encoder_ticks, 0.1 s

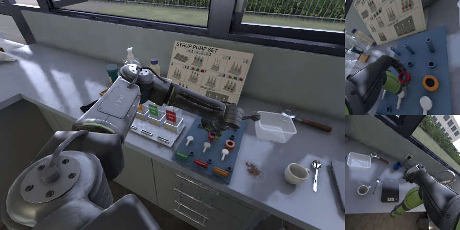R joints 98 23 -61 80 -120 100 -133, 585 -107 371, 0 0 -100, 100 0 0, 96, tips 15 -12 123, 21 106 124, 4 106 125, -13 107 122, -28 104 102. L joints 86 46 -107 96 50 -86 116, 532 312 41, 0 0 -100, -54 -84 0, 28, tips 16 -26 124, 24 -69 125, 6 -69 125, -10 -40 60, -21 -40 54. Torso joints 449. Base. Head 48 41. Camera 81 64 576, 50 56 -66, 74 -67 0
3164,2305,1356,2953,687,3190,538,96,15,-12,123,21,106,124,4,106,125,-13,107,122,-28,104,102,3028,2573,834,3146,2616,1073,3371,28,16,-26,124,24,-69,125,6,-69,125,-10,-40,60,-21,-40,54,449,0,0,2048,2595,2512

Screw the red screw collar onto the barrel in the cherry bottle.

3170,2303,1357,2948,689,3193,535,96,15,-12,123,21,106,124,4,106,125,-13,107,122,-28,104,102,3097,2576,844,3161,2683,992,3394,13,19,-58,112,22,-53,120,6,-52,119,-10,-40,58,-21,-40,53,444,0,0,2048,2595,2512
